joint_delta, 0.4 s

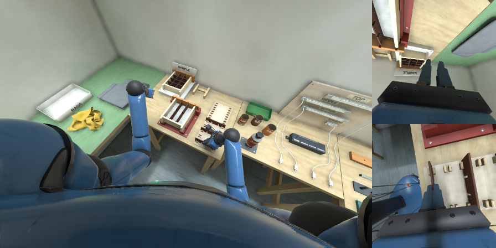R joints -12 -5 116 24 -96 125, 422 -52 42, 14 45 -88, 95 -30 0, 4. L joints 14 17 116 0 -93 -17, 609 344 209, 63 15 -76, 0 98 19, 18. Torso joints 728. Base. Camera 97 13 771, 51 10 -85, 19 -98 0

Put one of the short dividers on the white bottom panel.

R500505516501482509496 B500500500
